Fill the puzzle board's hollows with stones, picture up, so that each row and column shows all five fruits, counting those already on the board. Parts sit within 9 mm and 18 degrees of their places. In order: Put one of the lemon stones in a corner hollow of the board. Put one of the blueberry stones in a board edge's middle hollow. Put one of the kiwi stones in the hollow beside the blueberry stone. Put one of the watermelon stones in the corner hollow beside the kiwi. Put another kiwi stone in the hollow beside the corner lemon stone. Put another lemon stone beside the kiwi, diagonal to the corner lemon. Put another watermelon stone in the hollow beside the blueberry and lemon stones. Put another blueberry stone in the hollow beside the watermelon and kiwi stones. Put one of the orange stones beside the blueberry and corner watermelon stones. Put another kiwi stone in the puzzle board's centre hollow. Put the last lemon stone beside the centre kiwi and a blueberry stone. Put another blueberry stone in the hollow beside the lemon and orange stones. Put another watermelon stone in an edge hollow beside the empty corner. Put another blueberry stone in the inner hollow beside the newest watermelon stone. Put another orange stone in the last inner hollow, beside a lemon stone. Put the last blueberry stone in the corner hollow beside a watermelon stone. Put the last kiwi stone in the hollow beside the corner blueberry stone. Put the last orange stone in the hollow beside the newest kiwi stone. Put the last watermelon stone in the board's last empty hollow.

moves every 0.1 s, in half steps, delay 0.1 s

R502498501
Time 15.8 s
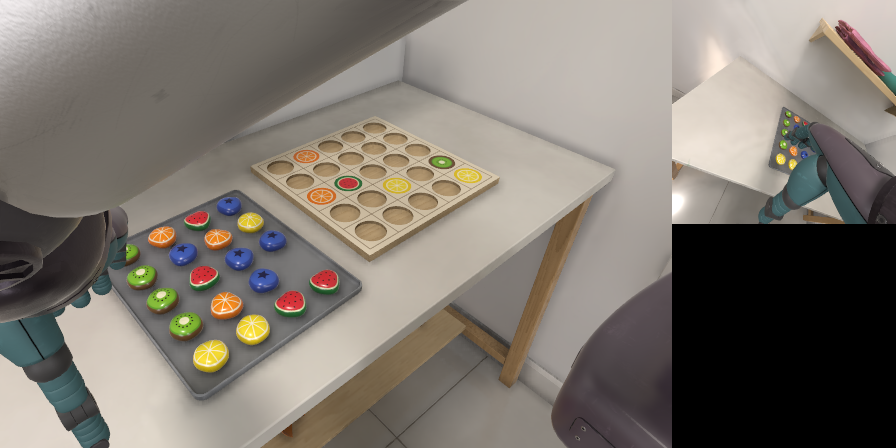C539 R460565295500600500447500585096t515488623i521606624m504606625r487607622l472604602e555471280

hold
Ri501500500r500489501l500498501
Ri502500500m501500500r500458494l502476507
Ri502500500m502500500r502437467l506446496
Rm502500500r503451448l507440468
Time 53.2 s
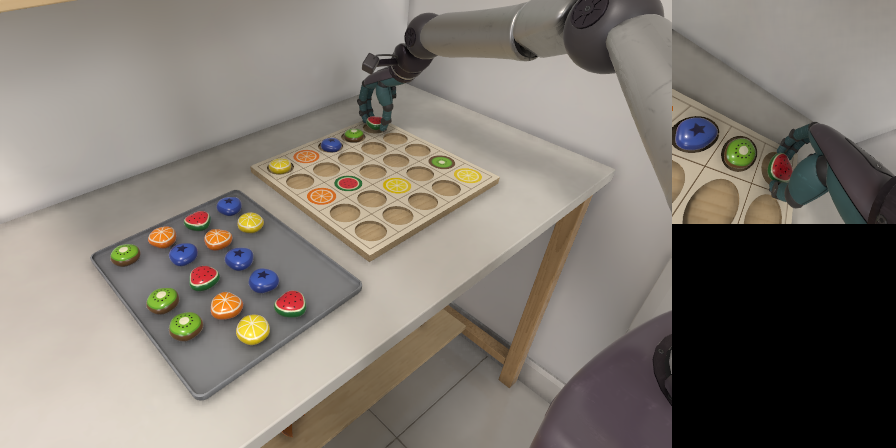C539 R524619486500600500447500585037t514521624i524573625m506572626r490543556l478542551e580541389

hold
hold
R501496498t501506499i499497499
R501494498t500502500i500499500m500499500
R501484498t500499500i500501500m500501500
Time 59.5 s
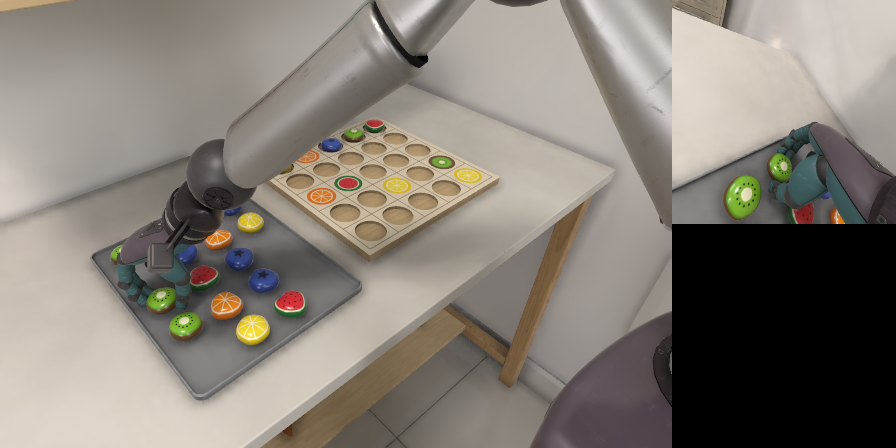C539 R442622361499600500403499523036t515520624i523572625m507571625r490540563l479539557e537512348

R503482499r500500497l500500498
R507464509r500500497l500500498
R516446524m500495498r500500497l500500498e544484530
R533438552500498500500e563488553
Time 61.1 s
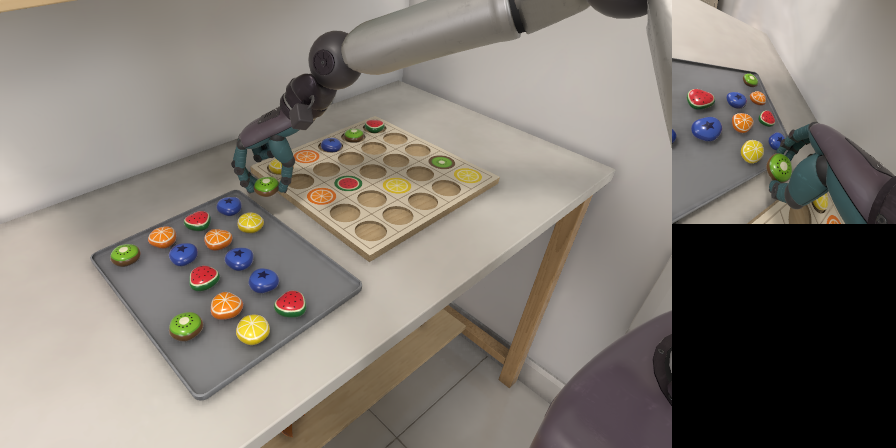C539 R476611418500600500401500516036t514520624i524571626m506570625r490542556l478542551e579526383

R562508598
R548510575500498500500
R532512549500498500500
R517516528
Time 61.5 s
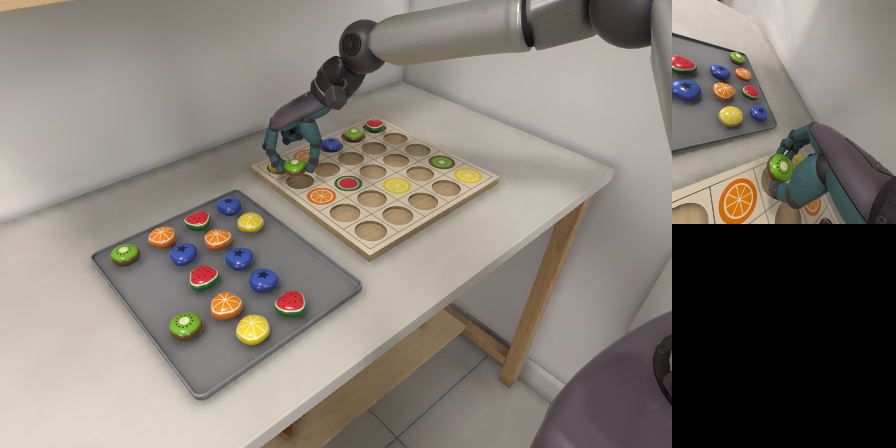C539 R484612431500600500401500515036t514520624i524571626m506570625r490542556l478542551e584533386

R508520512
R503522503
R502524501
R501522498
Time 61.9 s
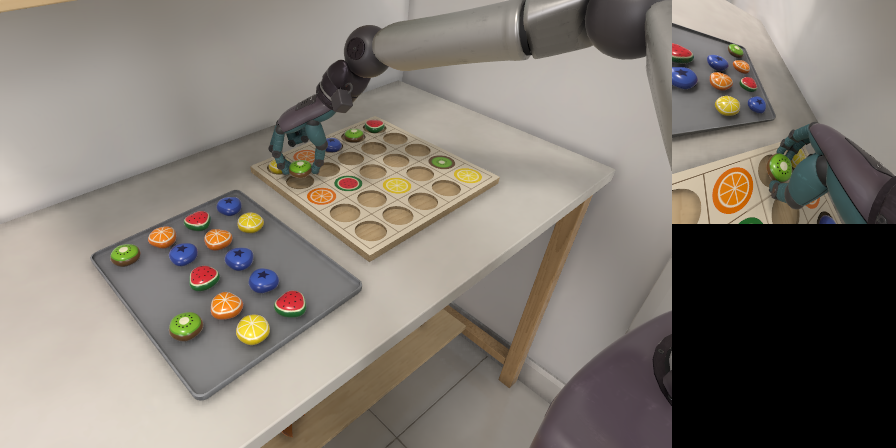C539 R486616434500600500401500514036t514520624i524571626m506570625r490542556l478542551e585537388

R501518498
R501510498
Rt502512498r500501500
hold
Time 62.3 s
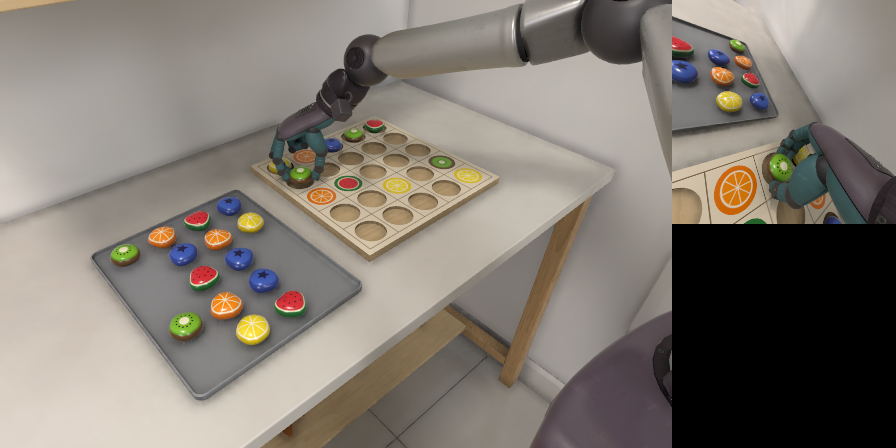C539 R485619434500600500401500514036t514520624i524571626m506570625r490542556l478542551e585538389

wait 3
R501498498
hold
hold
Rt501506499i499497499m500498499
R501494498t499500500i500499500m500499500
R501488498t500498500i500502500m500502500
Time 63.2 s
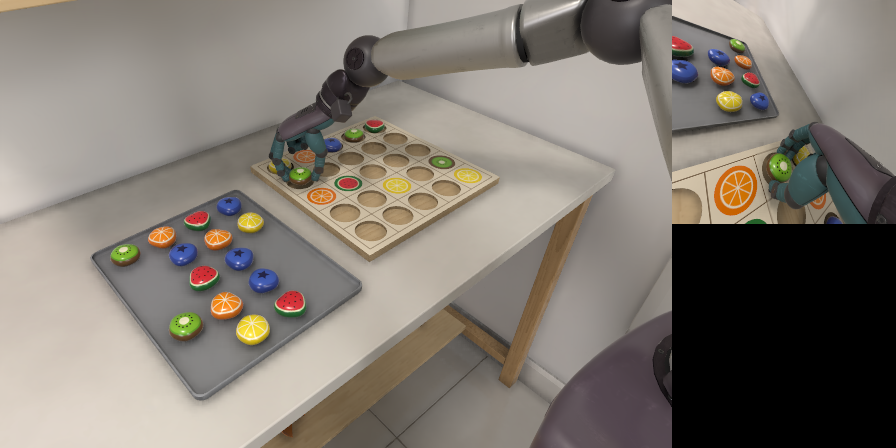C539 R485619434500600500401500514037t515519624i524571626m506570625r490543556l478542551e584538388

R500478496t500496500i500504500m500504500
R490466481500498500500t500491500i500512500m500512500r500499502l500499501
R479456461500496500500t500493500i500510500m500510500r500500504l501497503
R461460431500494500500t500496500i500506500r500499504l501498505
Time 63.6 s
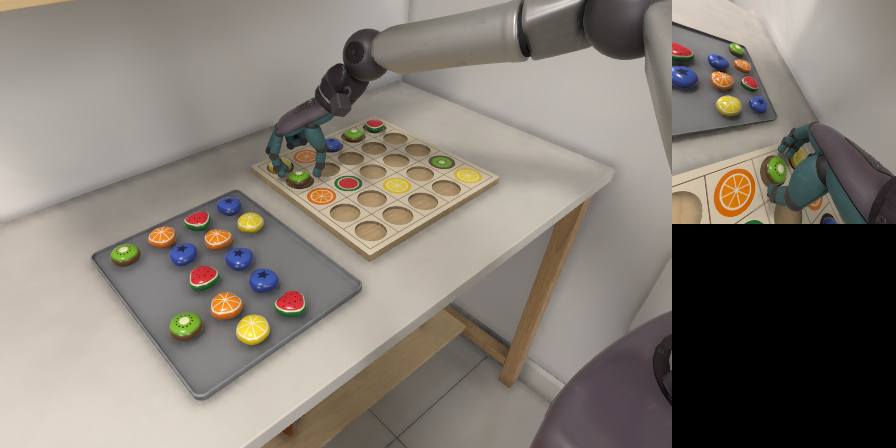C539 R484614432500600500401500514055t515511624i524582626m506581625r490542558l478540552e584535387

R445470407500492500500i500501500r500499503
R434486390500492500500t500501500r500497504
R433496387500490500500r500498504l500501503
R438508396499492502500
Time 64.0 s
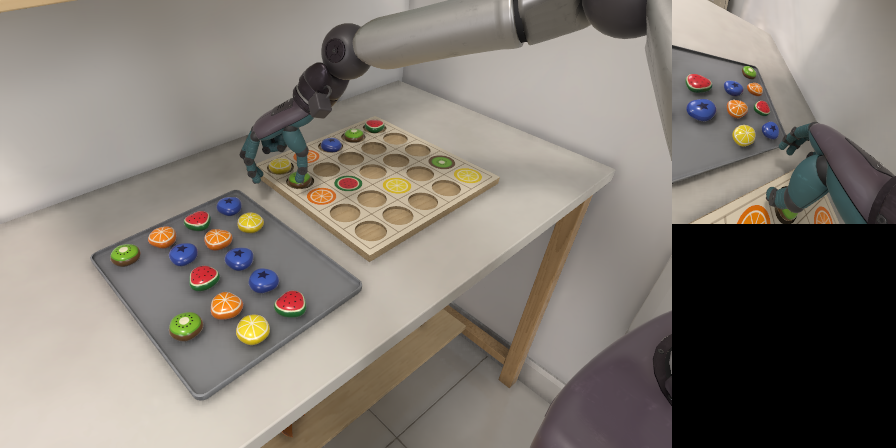C539 R474611416500600500400500509056t515511624i524583626m506582625r490540563l478539556e578528384

R449514411499492502500r500500502l500500502
R466520439r500500502l500500501
R481520462e480508501
R492516482l501500501
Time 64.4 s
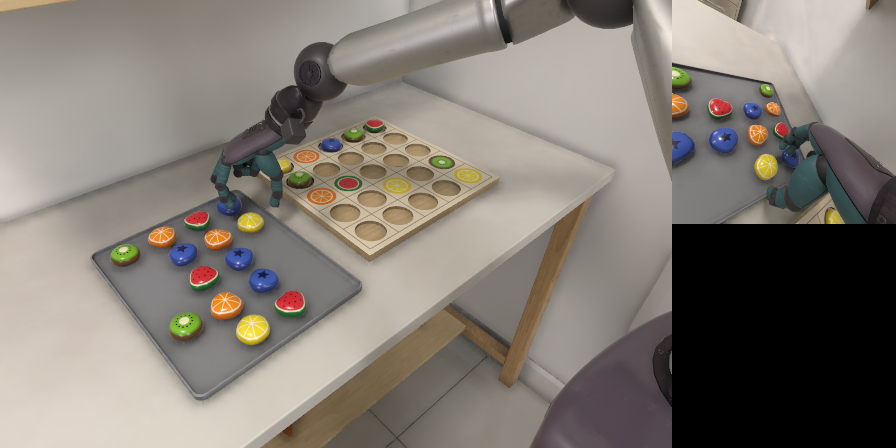C539 R467614404499600500400499506056t515512624i524583626m506582625r490540566l478540559e573527382

hold
hold
Rl500499501
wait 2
R500518500
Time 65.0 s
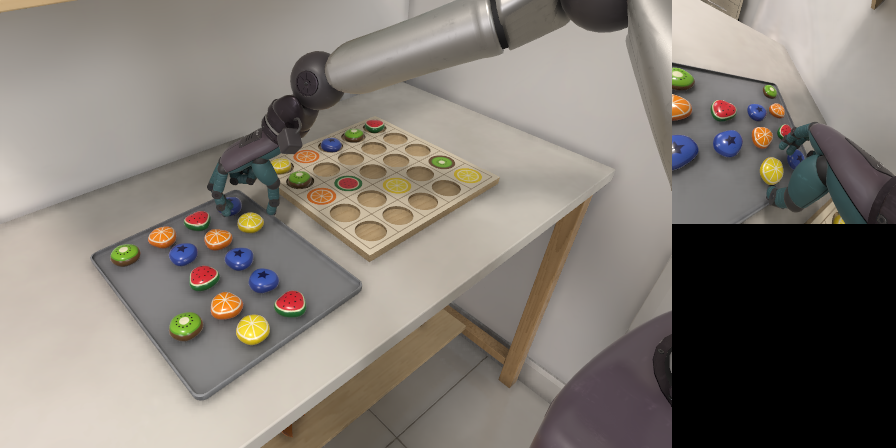C539 R467615403499600500400499506056t515512624i524583626m506582625r490540566l479539560e573528382

R498536499
R498544499
R499536497
R501522498
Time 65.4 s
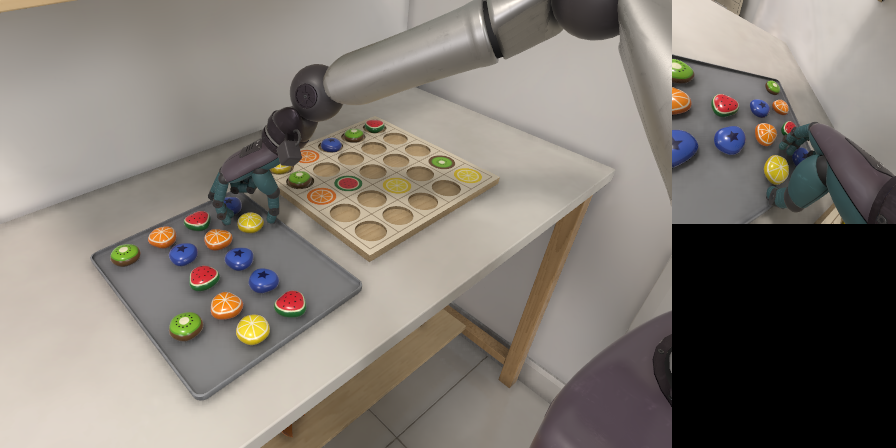C539 R466621403499600500400499506056t515512624i524583626m506582625r490540566l479539560e571531383

hold
hold
hold
Rt500512500i500489500m500488500
hold
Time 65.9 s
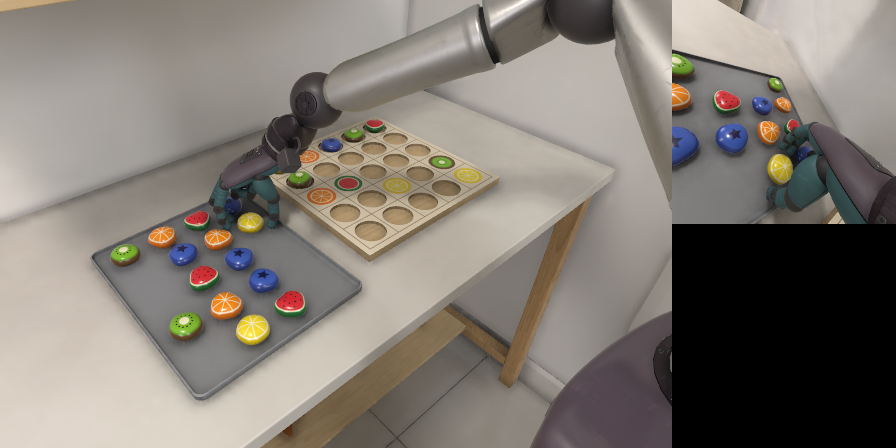C539 R466622403499600500400499506055t515512624i524582626m506582625r490540566l479539560e571531383

Rt500512500i500489500m500489500
Rt500504500
Rt501502499i500498499m500499499l500500499
Rt501507498i499498498m500497498r500501498l500501498
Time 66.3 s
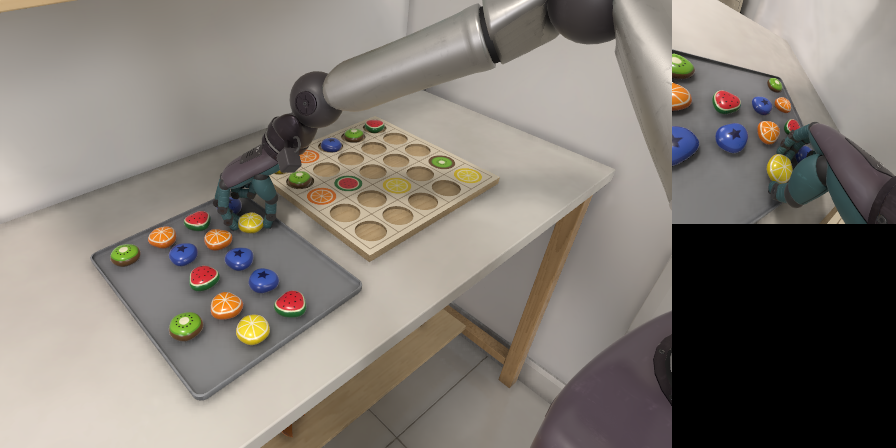C539 R466622403499600500400499506038t515518625i524571626m506571626r490540566l479539560e571531383

Rt501512498i499496499m500496498r500500497l501500497
Rr500500497l501501497
R503494499i500495499m500495499r500500497
R501484498t501512498i500494499m500494499r500500497l501500498
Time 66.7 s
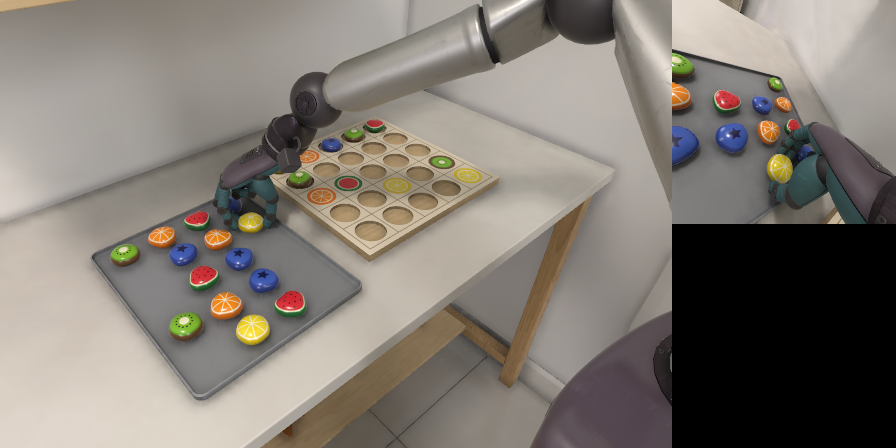C539 R466622403499600500400499506037t515519624i524571625m506571625r490540564l479539557e571531383

R506468507500502500500r500500497l500500498
R516446519500508500500r500500497l500500498
R533438541500520500500
R550444563500532500500r500501497l500501498
